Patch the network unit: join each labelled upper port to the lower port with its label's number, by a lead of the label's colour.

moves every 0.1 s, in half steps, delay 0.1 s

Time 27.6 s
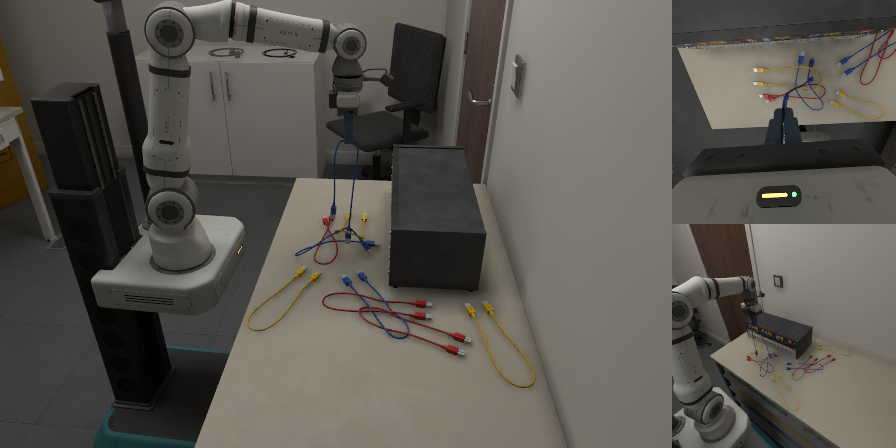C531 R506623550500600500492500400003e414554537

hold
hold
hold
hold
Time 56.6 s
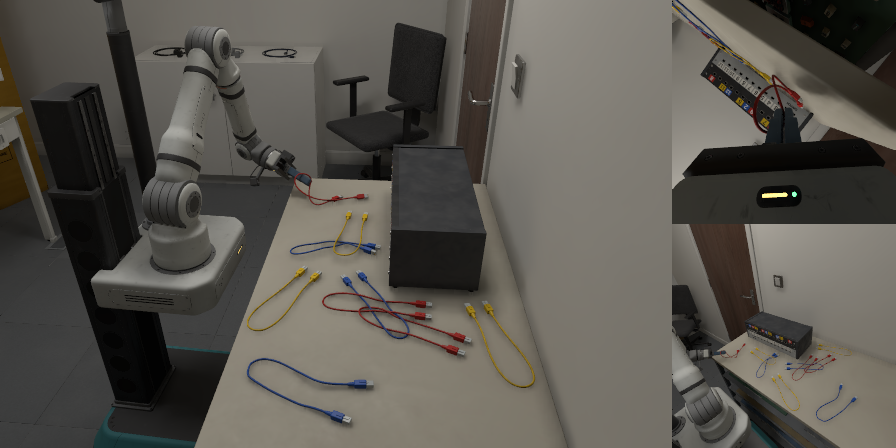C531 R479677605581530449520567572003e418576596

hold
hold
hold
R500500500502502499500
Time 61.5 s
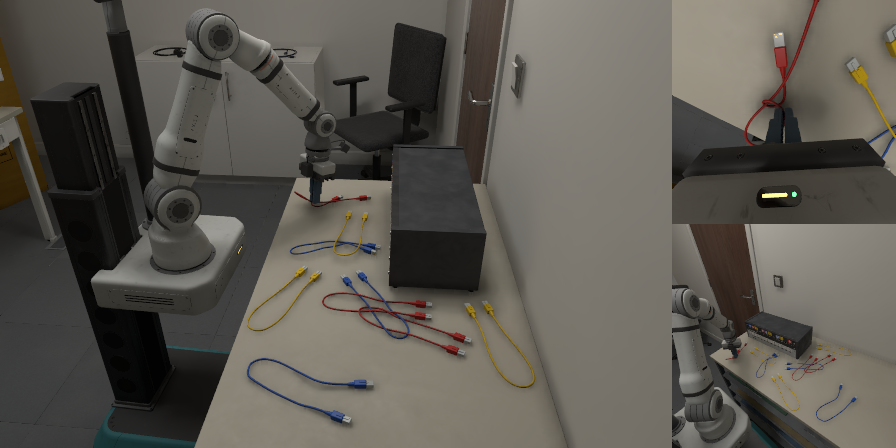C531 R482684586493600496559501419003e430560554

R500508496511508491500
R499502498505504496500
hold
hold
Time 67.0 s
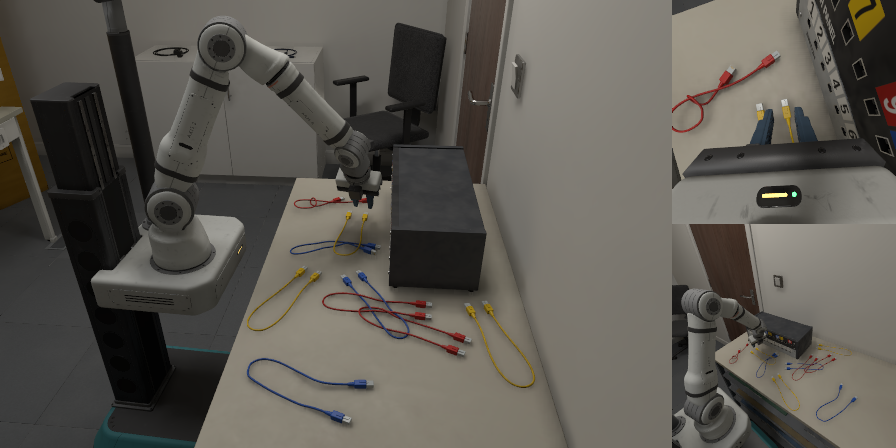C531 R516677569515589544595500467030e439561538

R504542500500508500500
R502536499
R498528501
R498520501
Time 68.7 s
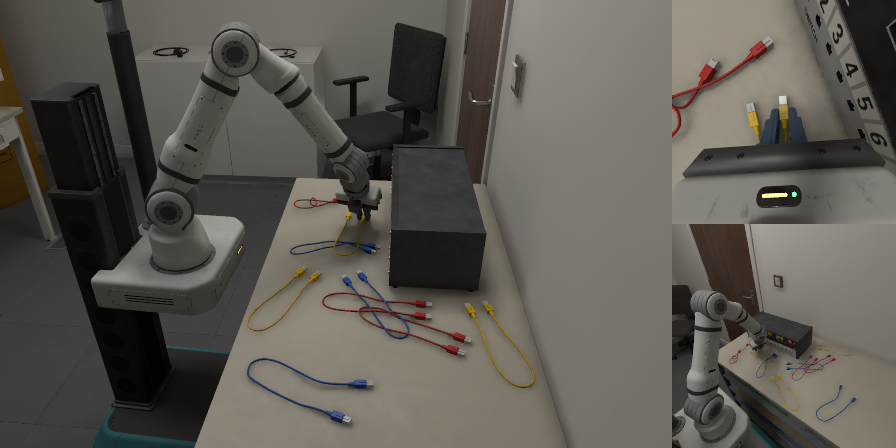C531 R517686569517589542593500462012e445564539

R495480487491542504500
R495492483490552507500
R495496478492560508500
R495498472494564507500
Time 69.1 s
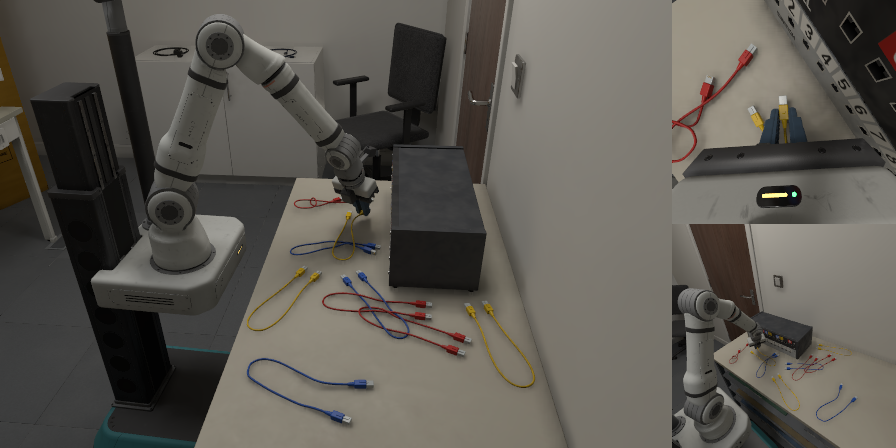C531 R516681566525592531578500438012e437561540

R495500467497566503500
R498498464498564501500
R497498462500562500500
R501496462502558495500
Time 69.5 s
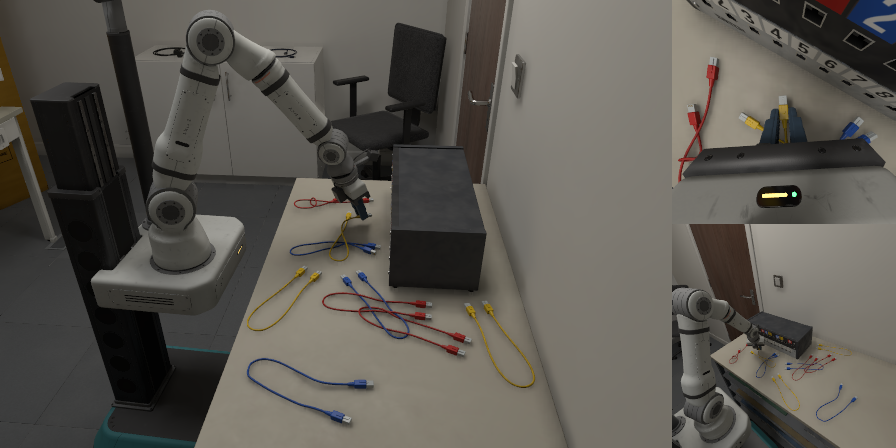C531 R515681560534593514541499409012e432559541

R504492464502554490500
R509486464502546488500
R516484465502540488500
R527486471500530489500
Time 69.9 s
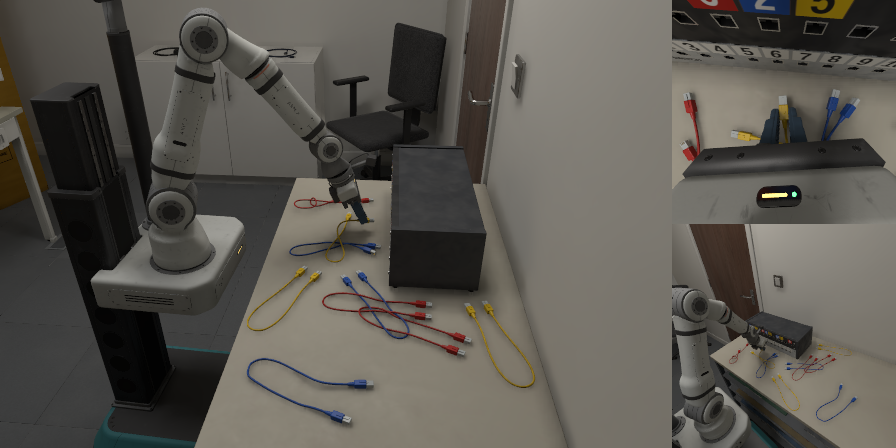C531 R516679552542591501504499400012e429558541

R536490483500516494500
R531496491
hold
R504498498
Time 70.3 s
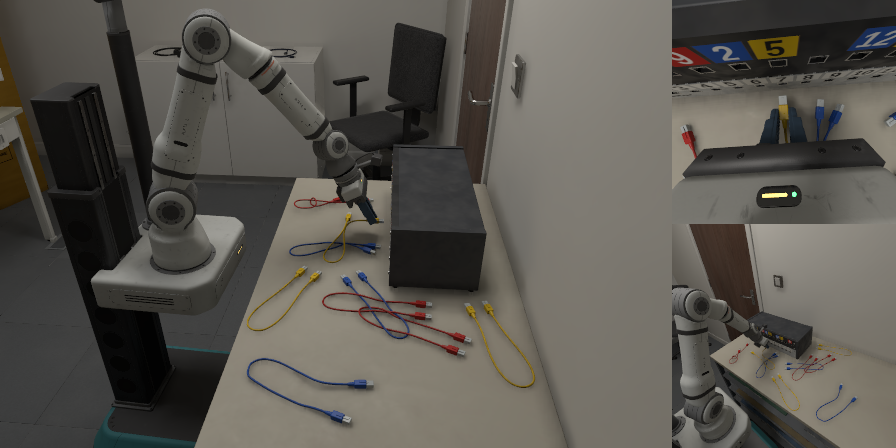C531 R522677548546589495490500400012e431558540

R500498500
hold
hold
hold
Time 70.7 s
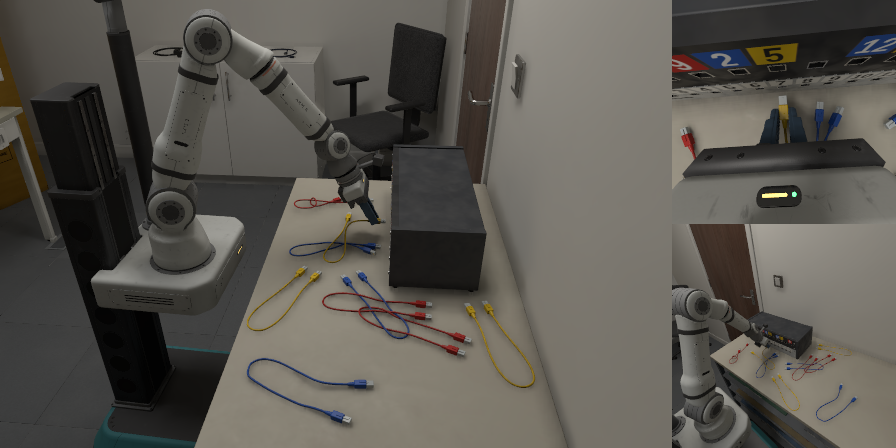C531 R523677548546588495490500400012e431558540

R506500500
R515500500
R521500498
R523500497
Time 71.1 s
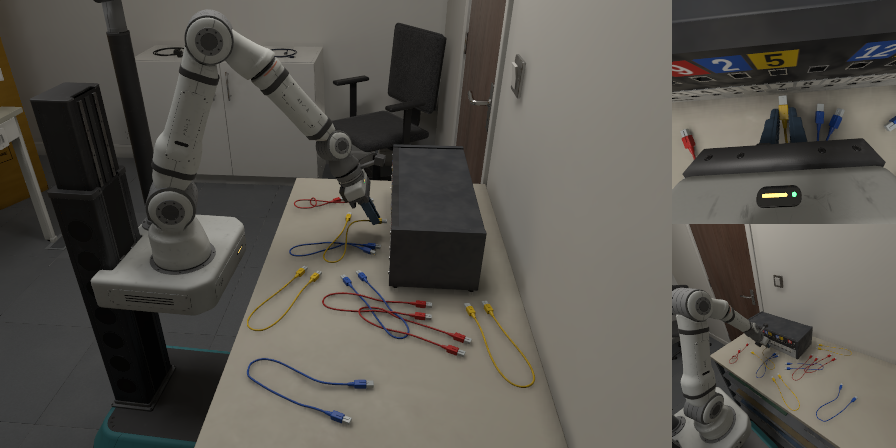C531 R524677548547588495490500400012e433559541

R523500497
R525502498
R523500499
hold
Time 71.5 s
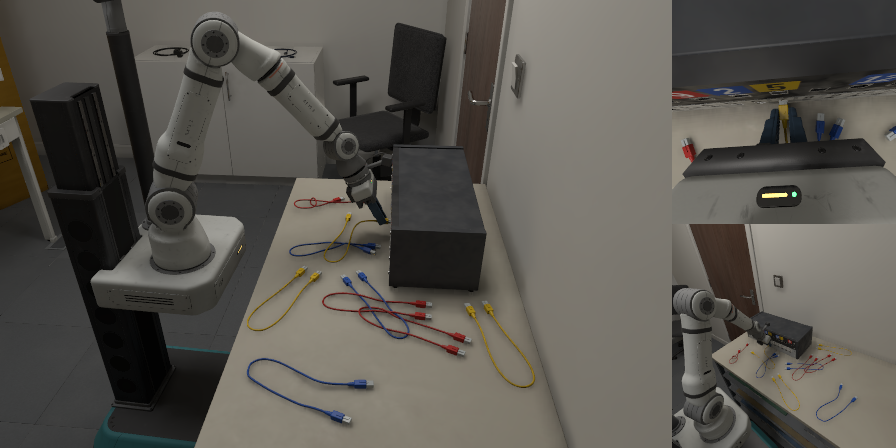C531 R528677547546589495490499400012e436560541

R519502499
R519502499
R519500499
hold
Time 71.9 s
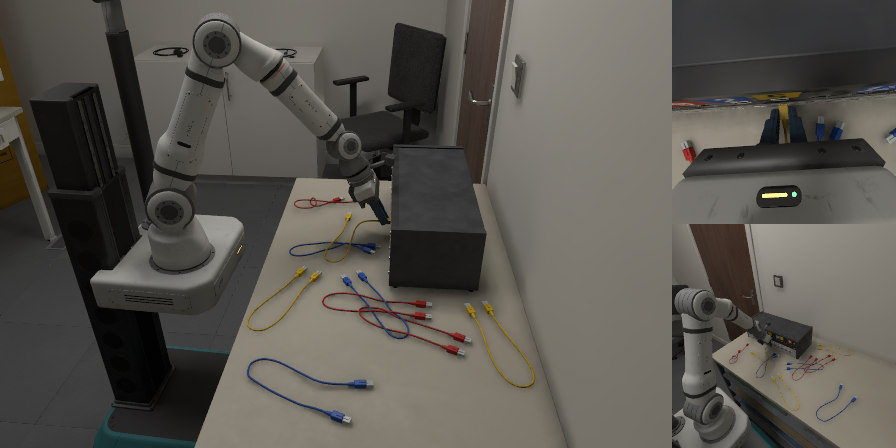C531 R529677547545589495490499400012e437560541

R517502499
hold
hold
hold
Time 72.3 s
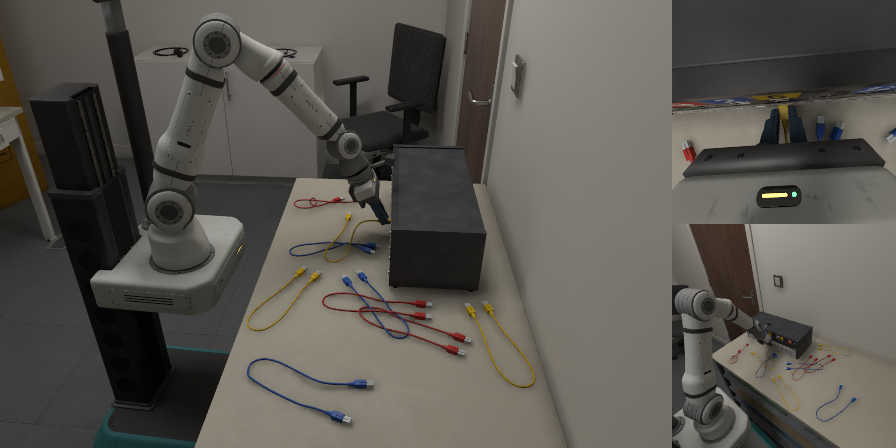C531 R529677547545589495490499401012e437560541

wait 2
R503502501499500498500
R501502502499500498512
hold
R501500502501498497500
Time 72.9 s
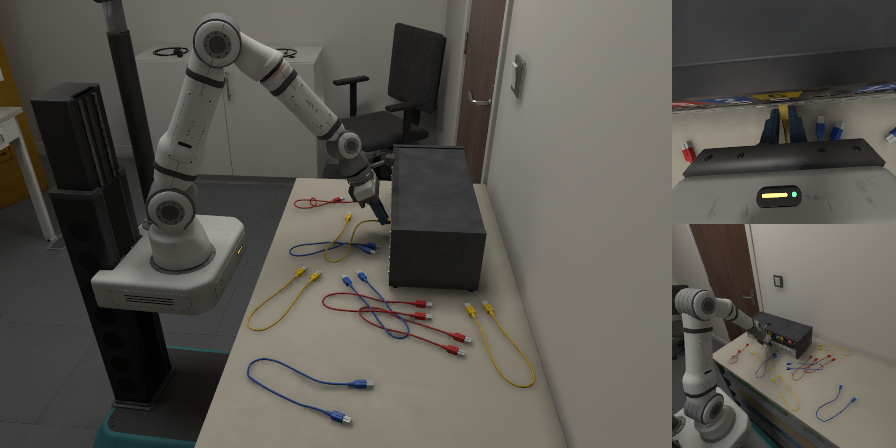C531 R529677547546589494490499401016e436560541

R500500500
R496496500
R486476502
R474454505501496502500
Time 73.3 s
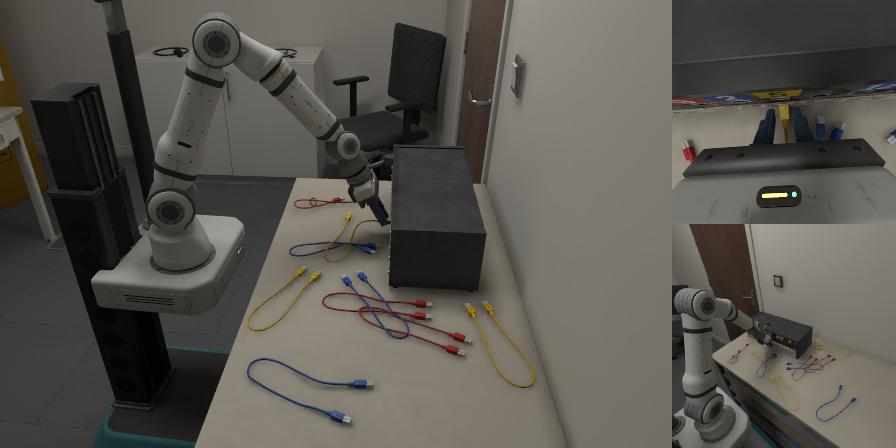C531 R529677547546588495490500400024e436560541

R466448517499480503500
R462462529499462507506
R464478537499448507500
R464486539499440507500
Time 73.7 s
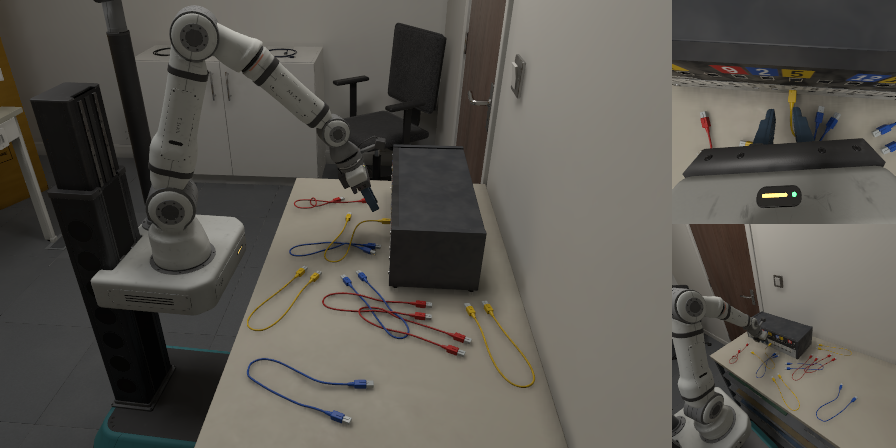C531 R522667552544590503509499400025e425556539

R465496541498434505500
R465502541500432504500
R466508538501430502500
R469510535502430499500
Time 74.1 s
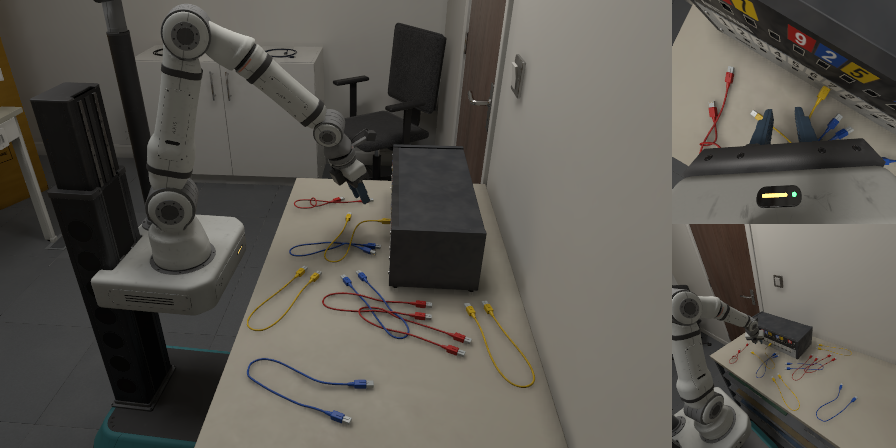C531 R514667560534592521554499416030e421555538

R472516531503432497500
R474518526505438496500
R477520523505444496500
R479522517506450498500
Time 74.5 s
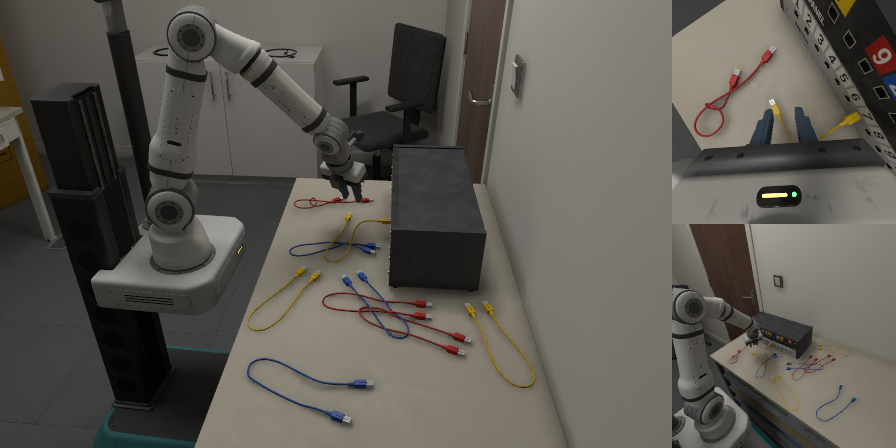C531 R508670566522590537587500450030e424556538

R486526513506460498500
R491530508504472498500
R493522505502486499500
R496510502
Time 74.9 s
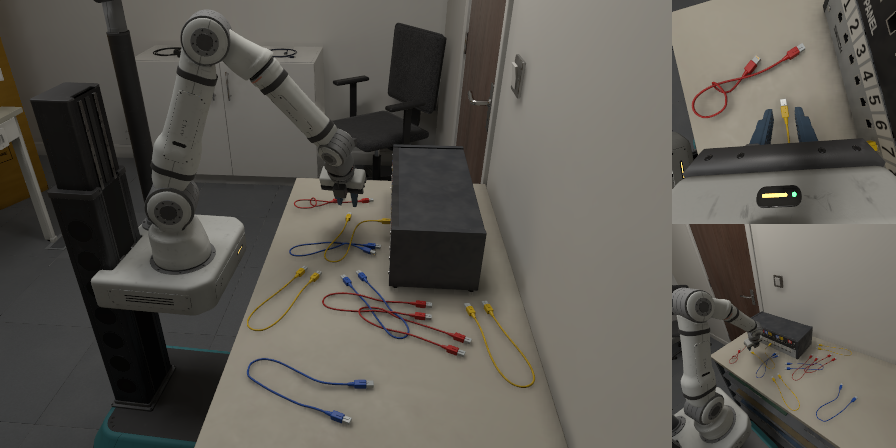C531 R505676569512589545597500474030e431558538

hold
R500500500500500500500
hold
hold
R502518499500494500500
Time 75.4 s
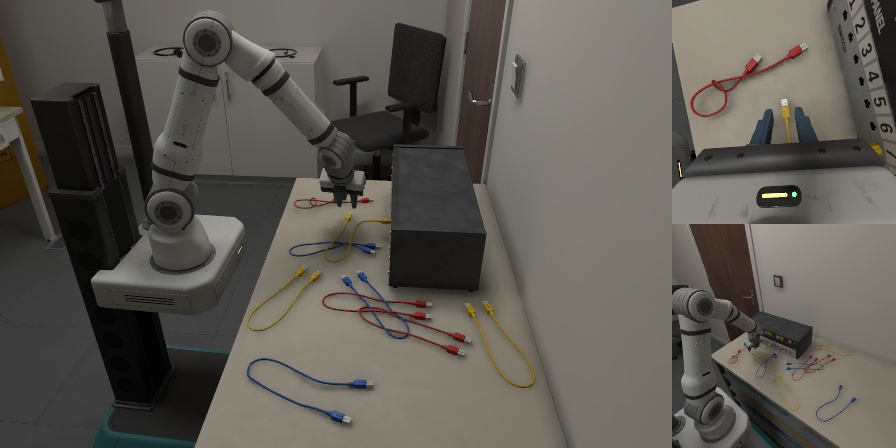C531 R505677569512589545597500475030e432559538

R502536499500490500500
R504542498500492500500
R500536500500496500500
R497528499
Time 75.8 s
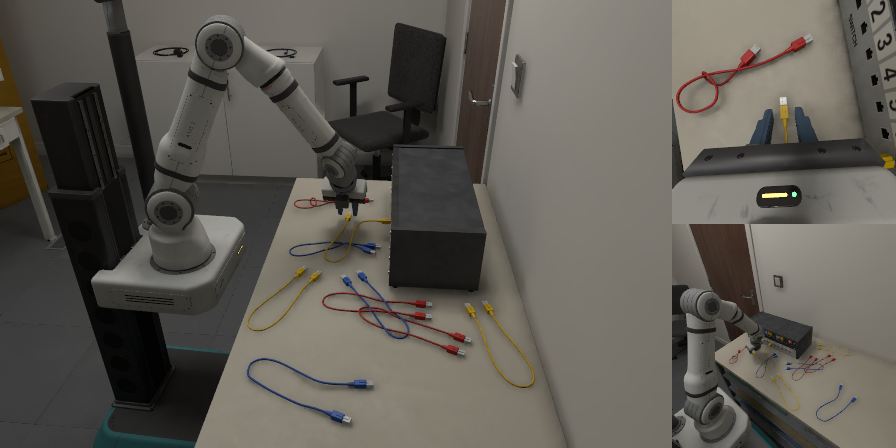C531 R505684569509588546598500480030e438561538

R500522500
hold
R500502500
R500502500500500500470
hold
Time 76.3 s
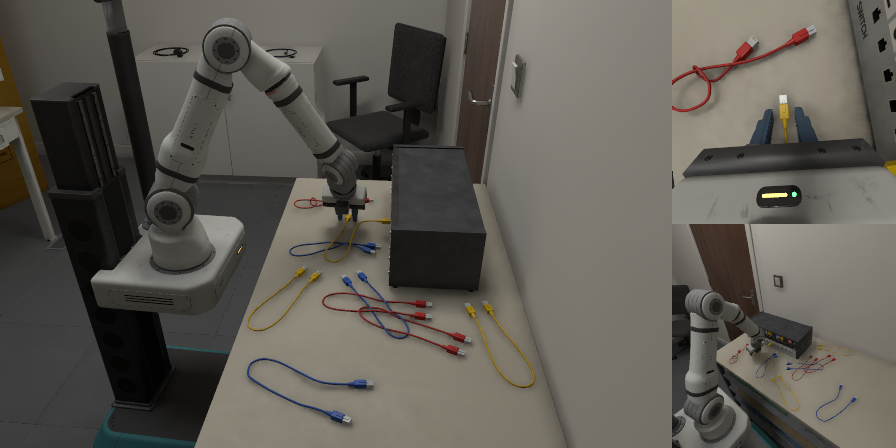C531 R505687569509588546598500480030e442563538

hold
hold
hold
hold
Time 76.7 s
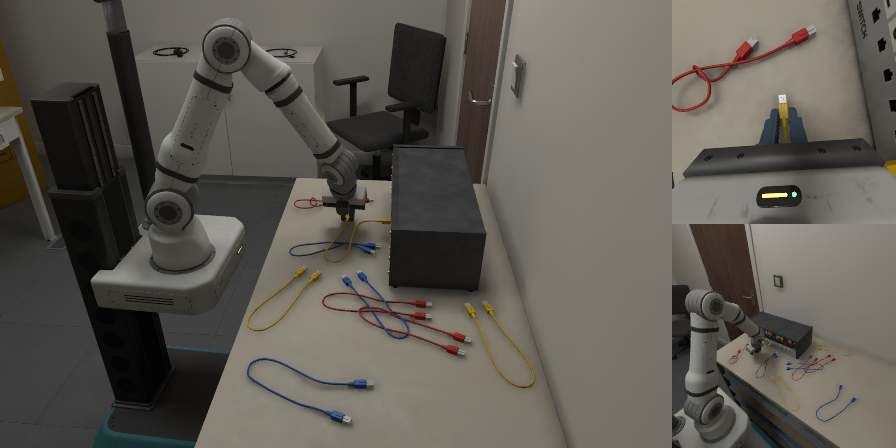C531 R505687569509588546598500480013e442563538

hold
hold
R501474502498506501500
R503446503496516502500
R506432508492534501500
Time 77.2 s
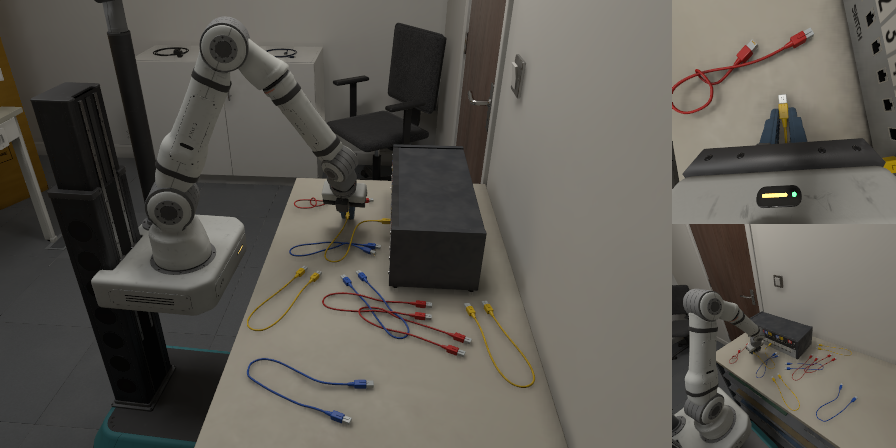C531 R506684569510589545597500477012e440562538

R510436513490552502500
R517444519493562503500
R520452522497566503500
R523462523499566503500
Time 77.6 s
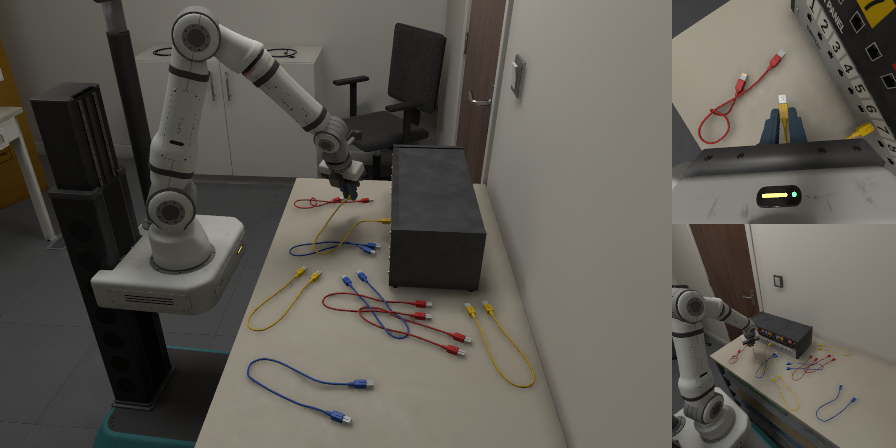C531 R508671572524592532582499442012e426557540

R524466520500564500500
R524470520502562499500
R525474518503560497500
R525478518503560497500
